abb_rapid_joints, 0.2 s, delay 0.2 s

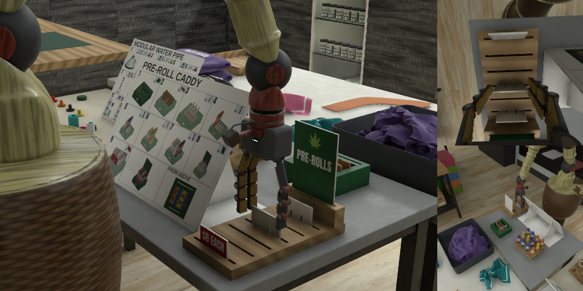R joints 10 16 41 104 0 19 -23, 470 -77 65, -1 0 -100, -23 97 0, 85. Torso joints 330. Base. Camera -61 -1024 598, 39 85 -35, 91 -42 0
MoveAbsJ [10.0,15.8,41.4,104.1,0.0,18.8,-23.2], vmax, fine, tool0;
g_MoveTo 85.3;
Set_torso [330.0];
Set_base [0.0,0.0,0.0];

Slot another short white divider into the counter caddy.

MoveAbsJ [9.9,15.6,41.6,104.3,-0.6,18.2,-22.5], vmax, fine, tool0;
g_MoveTo 71.1;
